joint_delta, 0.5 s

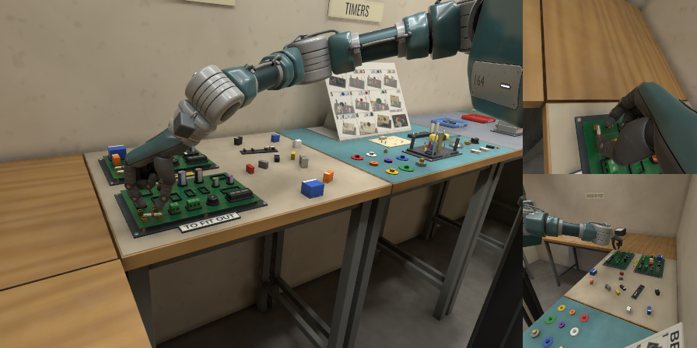R joints 74 13 -91 79 38 -68 74, 642 78 902, 4 1 -100, 100 4 4, 7, tips 15 31 124, 15 62 125, 7 43 74, -10 40 66, -21 39 59. Torso joints 732. Base. Camera 398 572 1178, 9 -92 -38, -99 -12 5

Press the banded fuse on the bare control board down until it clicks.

R480347551311483225812493t500506498i501492498m499500500r500499500l500499500 B500500500
